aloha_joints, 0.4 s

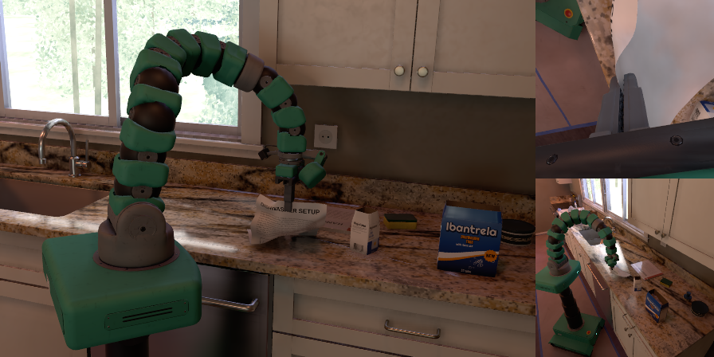R joints 4 5 -28 27 61 22 28, 471 111 148, -1 -1 -100, 73 68 -1, 2. Torso joints 423. Camera -260 -1191 619, 44 86 -26, 89 -45 3
[0.069, 0.095, -0.493, 0.464, 1.067, 0.382, 0.491, 0.02, 0.423]

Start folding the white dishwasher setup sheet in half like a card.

[0.168, 0.116, -0.501, 0.414, 1.025, 0.395, 0.575, 0.00, 0.424]
